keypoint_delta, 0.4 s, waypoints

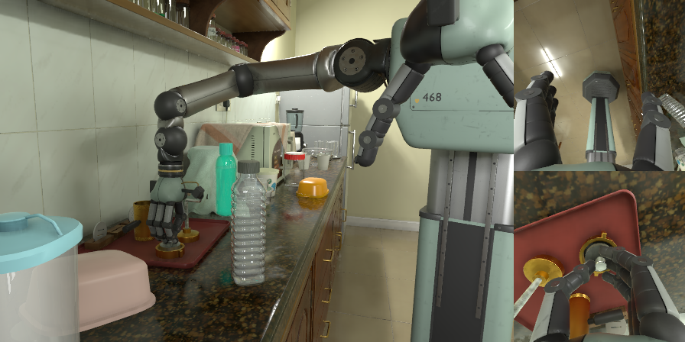R -210 302 885, -3 100 -6, -41 -6 -91, 11, tips 0 -14 144, 23 9 145, 0 16 147, -23 10 145. L 174 40 344, 0 100 0, -79 0 61, 126, tips 0 76 145, 23 -74 147, 0 -74 147, -23 -74 147. Base. Camera 1191, 0 16 99, 100 -1 0

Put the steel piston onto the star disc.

R500505500495499490504500510t500503499i500500500m500493497r500501500 L500500500500500500500500500 B500500500
